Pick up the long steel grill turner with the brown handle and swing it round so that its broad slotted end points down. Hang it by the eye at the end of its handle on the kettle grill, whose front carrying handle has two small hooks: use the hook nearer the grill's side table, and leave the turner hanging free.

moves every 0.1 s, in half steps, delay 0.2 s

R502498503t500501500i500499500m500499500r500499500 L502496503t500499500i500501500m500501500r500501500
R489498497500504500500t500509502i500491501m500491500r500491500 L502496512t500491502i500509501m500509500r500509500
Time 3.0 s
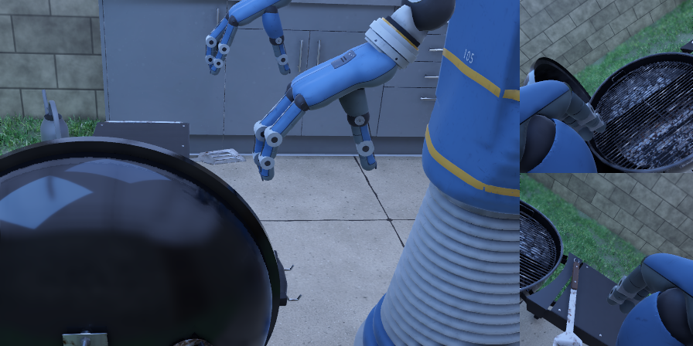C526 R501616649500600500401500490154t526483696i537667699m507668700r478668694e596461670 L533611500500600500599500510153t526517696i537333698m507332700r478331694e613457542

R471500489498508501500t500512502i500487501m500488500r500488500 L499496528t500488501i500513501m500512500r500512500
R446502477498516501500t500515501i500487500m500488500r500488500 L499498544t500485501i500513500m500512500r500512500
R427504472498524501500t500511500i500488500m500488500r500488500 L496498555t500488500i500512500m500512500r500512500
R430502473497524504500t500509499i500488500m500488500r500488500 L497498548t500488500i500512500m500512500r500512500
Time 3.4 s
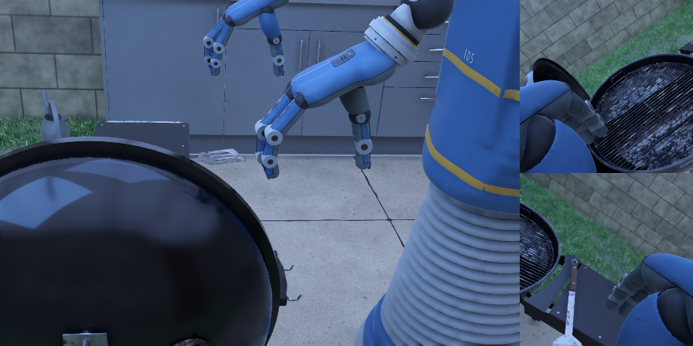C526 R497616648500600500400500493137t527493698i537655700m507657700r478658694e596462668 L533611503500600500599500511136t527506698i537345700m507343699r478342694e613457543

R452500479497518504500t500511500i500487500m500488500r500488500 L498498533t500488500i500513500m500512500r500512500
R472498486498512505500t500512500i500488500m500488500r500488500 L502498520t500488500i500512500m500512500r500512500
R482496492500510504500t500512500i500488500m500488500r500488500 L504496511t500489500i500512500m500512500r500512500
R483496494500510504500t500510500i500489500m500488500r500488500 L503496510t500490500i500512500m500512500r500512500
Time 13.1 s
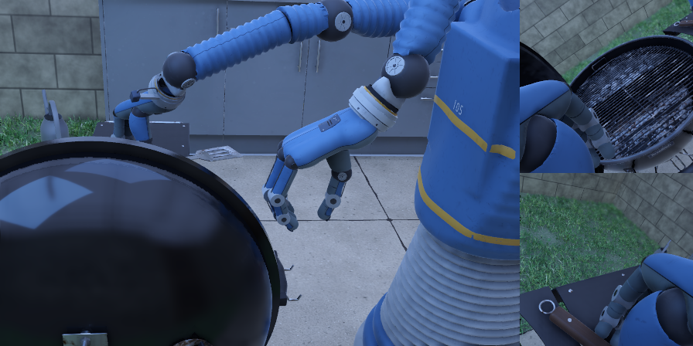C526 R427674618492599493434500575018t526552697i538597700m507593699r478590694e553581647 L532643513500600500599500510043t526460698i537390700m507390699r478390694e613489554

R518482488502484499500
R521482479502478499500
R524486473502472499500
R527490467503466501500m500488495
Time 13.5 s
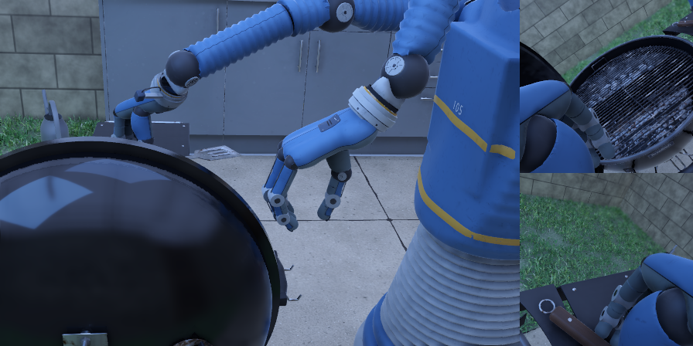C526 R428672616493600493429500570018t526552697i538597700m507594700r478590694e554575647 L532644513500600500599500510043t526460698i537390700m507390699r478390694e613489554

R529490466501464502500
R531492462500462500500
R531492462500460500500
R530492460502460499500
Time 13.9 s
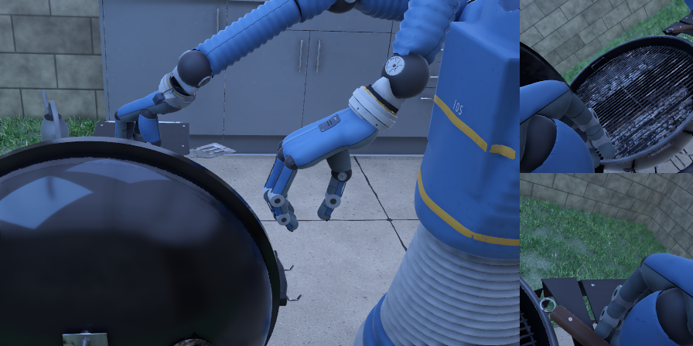C526 R433672609494600493415498552017t527552697i538597700m507593700r478590694e557560647 L532644513500600500599500510043t526460698i537390700m507390699r478390694e613489554

R530494460500460500500
R530494460500460500500
R530494460498460501500
R530494460498460501500e491492525
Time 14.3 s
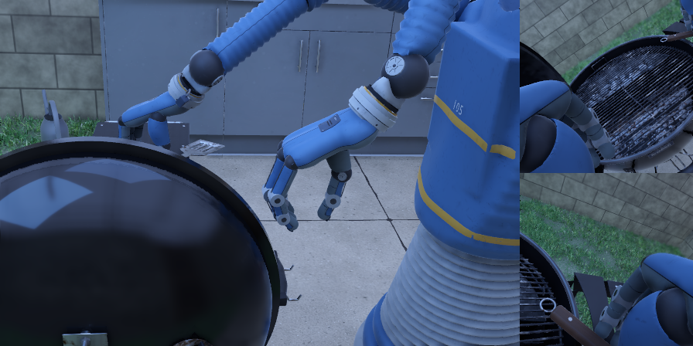C526 R437672603495600493405497532017t527552697i538597700m507593700r478590694e558554647 L532644513500600500599500510043t526460698i537390700m507390699r478390694e613489554

R531494462498462501500e487496530
R530496463498464501500e484504532
R525500468498468501500
R521504472500472500500
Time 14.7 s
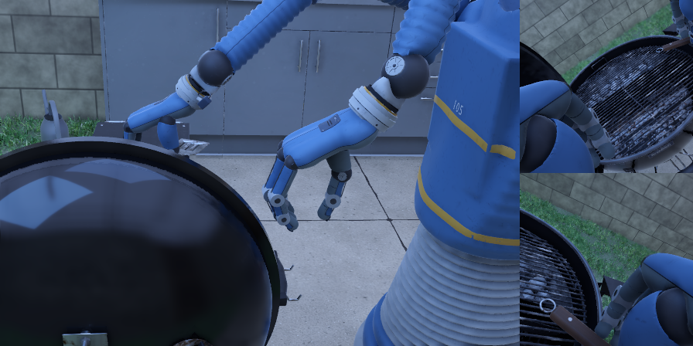C526 R442671595495600492400496509017t527552697i538597700m507593700r478590694e559548650 L532644513500600500599500510043t526460698i537390700m507390699r478390694e613489554

R517506477500478500500
R514506483499484498500
R511504491499490498500
hold
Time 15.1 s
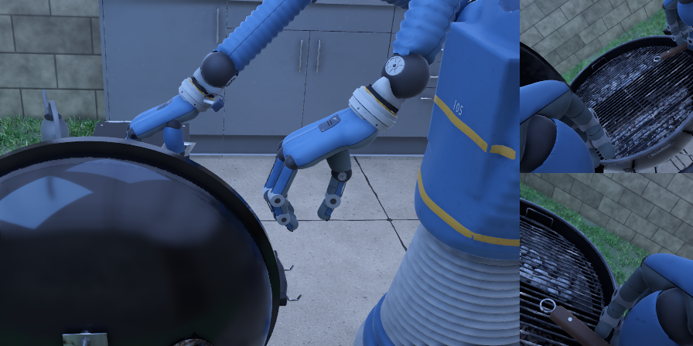C526 R445673590496600492400496492017t527552697i538597700m507593700r478590694e558547653 L532644513500600500599500510043t526460698i537390700m507390699r478390694e613489554

hold
hold
hold
hold
R505494502
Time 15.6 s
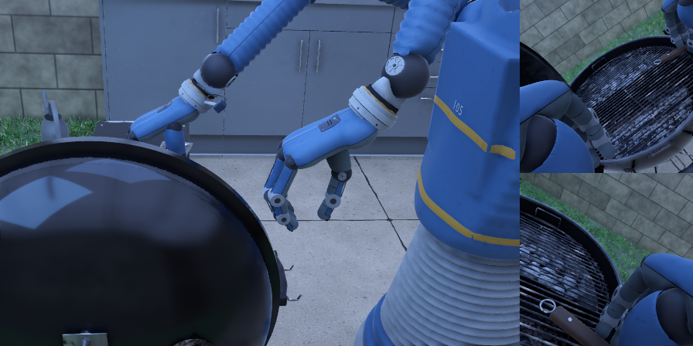C526 R446673590497600492401496489017t527552697i538597700m507593700r478590694e557548654 L532643513500600500599500510043t526460698i537390700m507390699r478390694e613489554

R505492502
R505492502
hold
hold
Rt504529490i498481493m501489494
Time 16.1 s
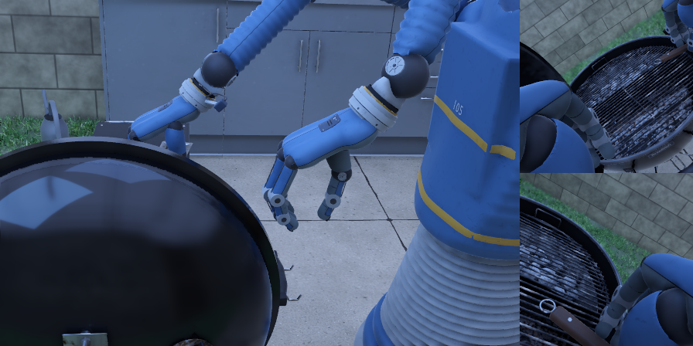C526 R447673590497600492401496489017t527552697i538597700m507593700r478590694e557547654 L532644513500600500599500510043t526460698i537390700m507390699r478390694e613489554

hold
Rt503518495i499488496m501493497
Rt501503499i501498500m500499500
Rt500499500i502501500m500501500r500501500
Rt500498500i501503500m500502500r500503500
Rt500497500i500504500m500503500r500505500
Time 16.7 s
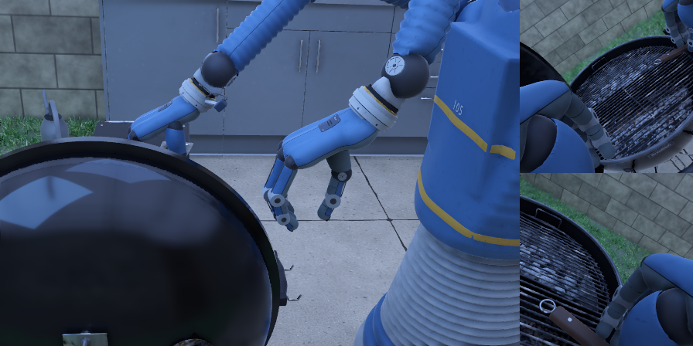C526 R447673589497600492401496489020t527550698i537598700m507594700r478590694e557547654 L532644513500600500599500510043t526460698i537390700m507390699r478390694e613489554

Rt500495500i500506500m500508500r500509500
Rt500487500i500512500m500517500r500520500
Rt500484500i500515500m500517500r500516500
Rt500489500m500514500r500514500
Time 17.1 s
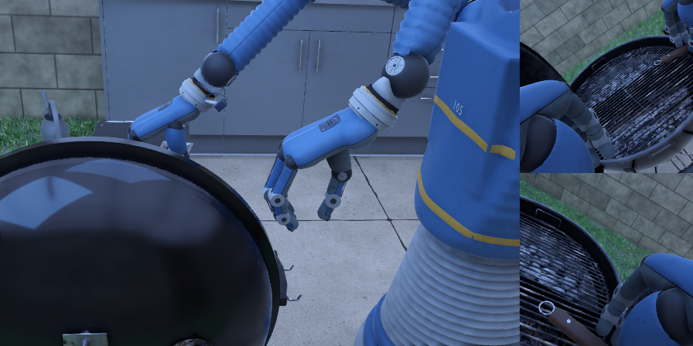C526 R447673589497600492401496489031t527545698i538604700m507600700r478598694e557547654 L532643513500600500599500510043t526460698i537390700m507390699r478390694e613489554

Rr500509500
hold
hold
hold
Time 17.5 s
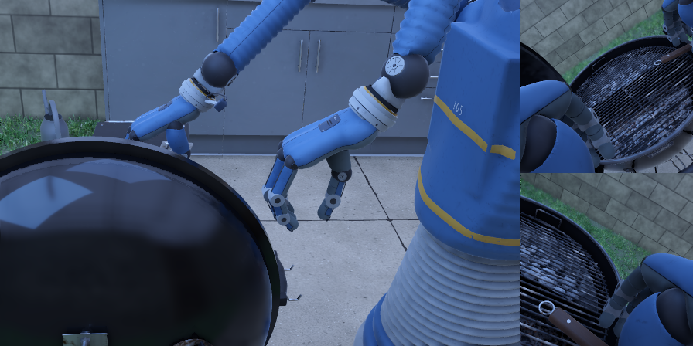C526 R447673589497600492401496489060t526532698i538617700m507617700r478617694e557547654 L532644513500600500599500510043t526460698i537390700m507390699r478390694e613489554

hold
L495496507
L481498520
L463500537500502500500
L444502552500504500500
R504492503 L431504566500506500500
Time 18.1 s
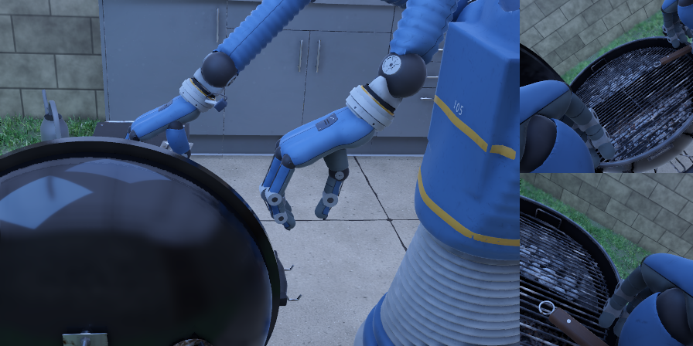C526 R447673589497600492401496489060t526532698i538618700m507618700r478619694e557547654 L530644514500600500599500510043t526460698i537391700m507390699r478390694e613490554

R504478503 L417504574498508501500e456528511
R502460508 L411506582499508503500e450532509
R501442518 L405506585500510504500e446536502
R500428532 L405508588502510503500e445538492
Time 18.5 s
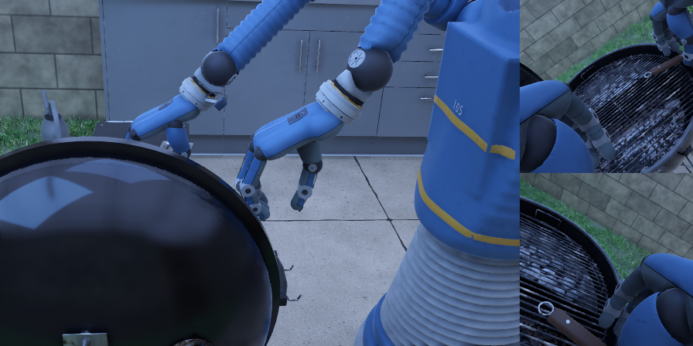C526 R447671590497600492401496489060t526532698i538618700m507618700r478619694e558547655 L517645525502600500600498507043t526460698i537390700m507390699r478390694e609492556

R499418551 L405510588502512503500e443542479
R497414568 L404512586502512503500e440548483
R494412584 L404514586503512505500e432558522
R493418595 L404512586503512505500e430566555
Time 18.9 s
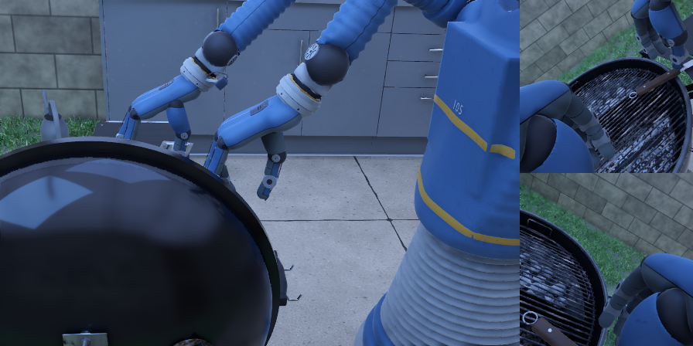C526 R446658597496600492401495489060t526532698i538618700m507618700r478619694e560535662 L498648542502600500600498500043t526460698i537390700m507390699r478390694e600498551

R490424606 L402512587503512505500e429572578
R490432613 L400514588500512504500e432578579
R491438615 L401518585500512504500e433580553
R491446615 L403524584501510506500e436584533
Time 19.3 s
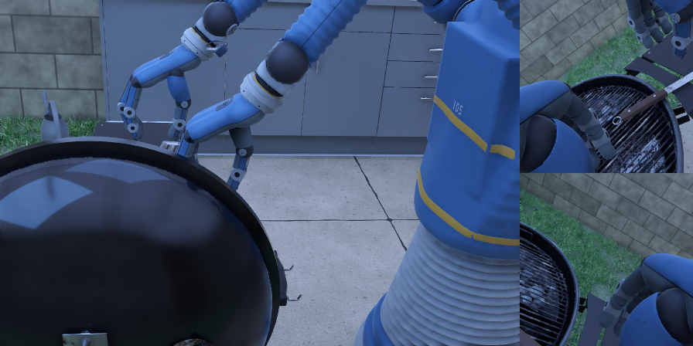C526 R444645615496600492401495489060t526532698i538618700m507618700r478619694e561526678 L481652557502600501600498492043t526460698i537390700m507390699r478390694e590509566

R490454618 L404526583501508506500e437584519
R492462612 L406530582501508506500e440588511
R491468603 L408532581e440592511
R494476588 L416534574501504506500e442596512
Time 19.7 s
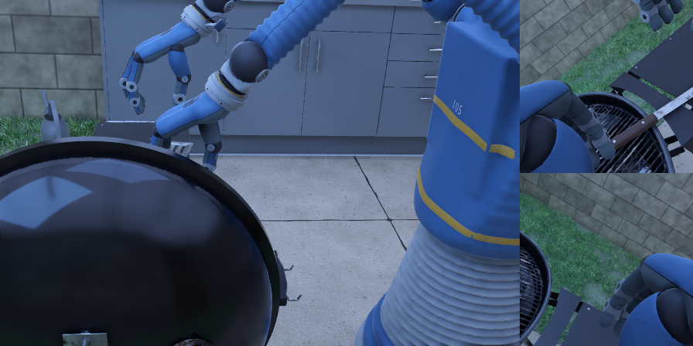C526 R442637634496600492401495489060t526532698i538618700m507618700r478619694e563521695 L465657571503600501599497486043t526460698i537390700m507390699r478390694e580522575

R496484571 L426536564e451596518
R499488551 L438534553e460590518
R499492528 L454534541e468580516
L470528528
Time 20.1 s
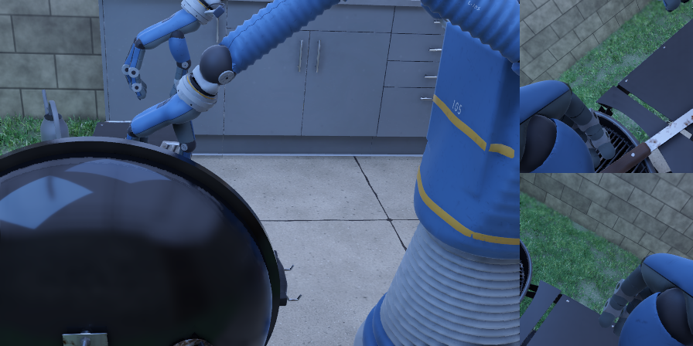C526 R441634647497600491401496489060t526532698i538618700m507618700r478619694e564521705 L452663582503600501599497484043t526460698i537390700m507390699r478390694e574534579

L485516515
L496506505501500506500
L502498499
hold
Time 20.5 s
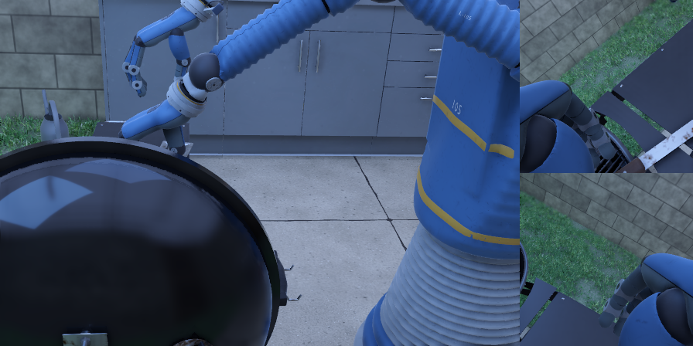C526 R440633650497600491401496489060t526532698i538618700m507618700r478619694e564521708 L446668587502600501599498484043t526460698i537390700m507390699r478390694e571543582

R503496498
hold
hold
R503496496 L504498495
R503496494 L505498493
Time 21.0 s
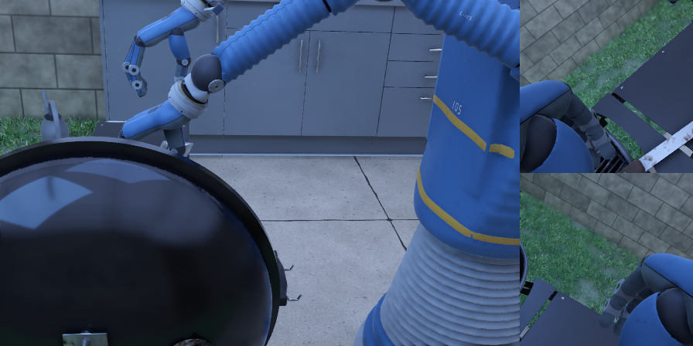C526 R440633650497600492401496489060t526532698i538618700m507618700r478619694e564521708 L446667587500600502599500484043t526460698i537390700m507390699r478390694e571542581

L504496491
L503496494
hold
hold
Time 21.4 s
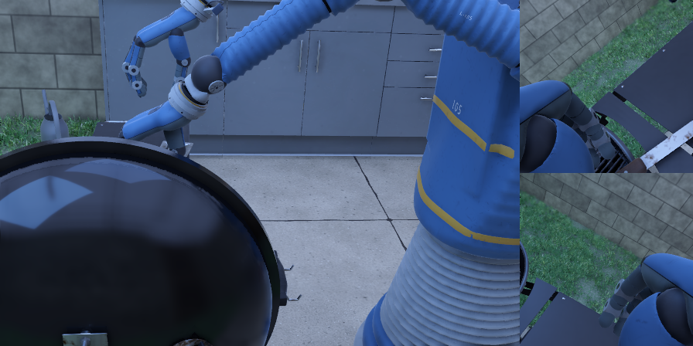C526 R440633649497600492401496489060t526532698i538618700m507618700r478619694e564521708 L446668586500600502599500484043t526460698i537390700m507390699r478390694e571542580

L503508498
L503518498
L506530499
L503534498500500500500
L503530498
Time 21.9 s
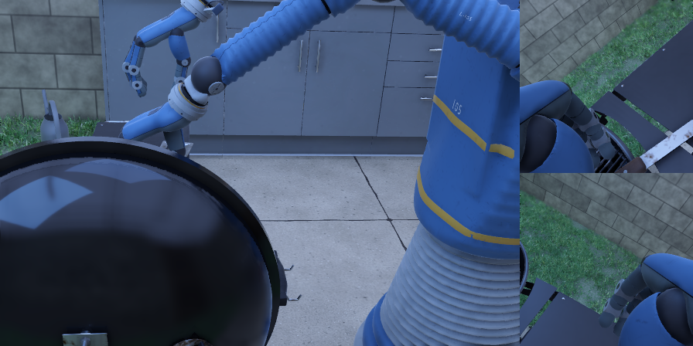C526 R440633649497600492401496489060t526532698i538618700m507618700r478619694e564521708 L446670586500600502599500484043t526460698i537390700m507390699r478390694e570544580

L503522498
hold
L503502498
hold
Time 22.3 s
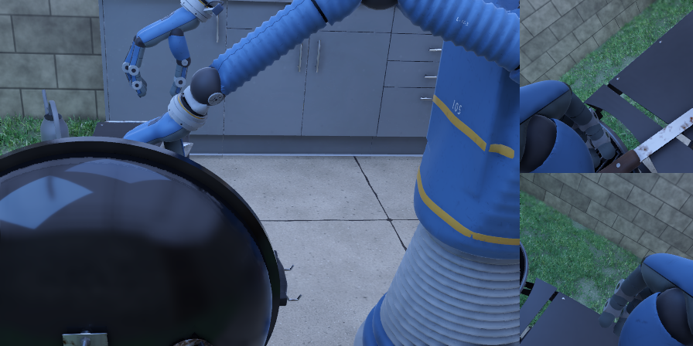C526 R440633649497600492401496489060t526532698i538618700m507618700r478619694e564521708 L446676586501600502599499484043t526460698i537390700m507390699r478390694e568547580

hold
Lt500495500i500505500m500505500r500505500
hold
Lt500495500i500505500m500505500r500505500
Lt500496500i500505500m500505500r500505500
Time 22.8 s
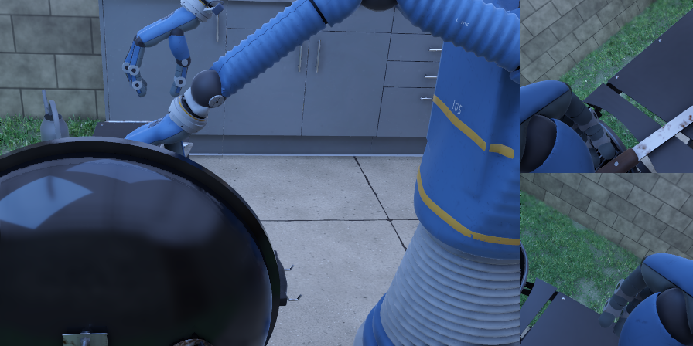C526 R440633649497600492401496489060t526532698i538618700m507618700r478619694e564521708 L446676586500600502599500484041t526458698i537392700m507391699r478391694e568547579

Lt500496500i500505500m500505500r500505500
Lt500496500i500506500m500505500r500505500
Lt500496500i500506500m500505500r500505500
Lt500501500i500506500m500505500r500505500
